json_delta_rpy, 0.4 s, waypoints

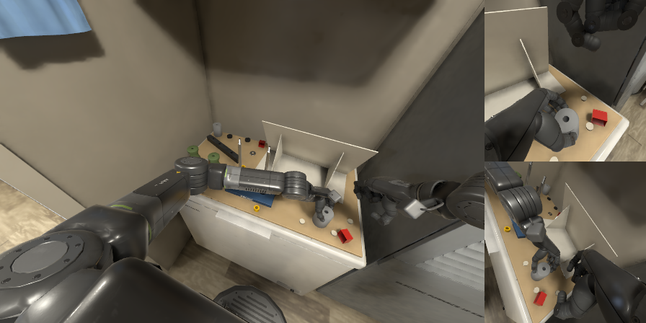R 419 -189 1073, 0 0 -100, 84 55 0, 26, tips 16 18 107, 17 75 108, 6 43 74, -10 40 66, -21 39 60. L 456 -131 937, -17 -47 -87, -94 34 0, 47, tips 15 -17 124, 21 -79 125, 4 -80 125, -12 -74 122, -28 -76 110. Base. Head 23 44. Camera 68 31 1480, 66 29 -70, 40 -92 0

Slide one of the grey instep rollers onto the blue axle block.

{"right": {"position": {"x": 0.0, "y": 0.3, "z": 0.1}, "thumb": {"thumb_x": 0.0, "thumb_y": -0.1, "thumb_z": 0.1}, "index": {"index_x": 0.0, "index_y": 0.0, "index_z": -0.1}, "middle": {"middle_x": 0.0, "middle_y": 0.5, "middle_z": -0.2}, "ring": {"ring_x": -0.1, "ring_y": 0.0, "ring_z": -0.3}, "little": {"little_x": -0.2, "little_y": 0.5, "little_z": -0.2}}, "left": {"position": {"x": 9.5, "y": 75.7, "z": 138.5}, "rotation": {"roll": -0.2, "pitch": 0.4, "yaw": 2.2}, "grip": 0.34, "thumb": {"thumb_x": 1.2, "thumb_y": -21.1, "thumb_z": -4.0}, "index": {"index_x": -0.4, "index_y": 13.2, "index_z": -1.7}, "middle": {"middle_x": 0.1, "middle_y": 7.8, "middle_z": -1.4}, "ring": {"ring_x": 0.0, "ring_y": 0.2, "ring_z": 0.0}, "little": {"little_x": 0.1, "little_y": 0.2, "little_z": 0.0}}, "base": {"forward": 0.1, "left": -0.1, "turn_left": 0.0}}
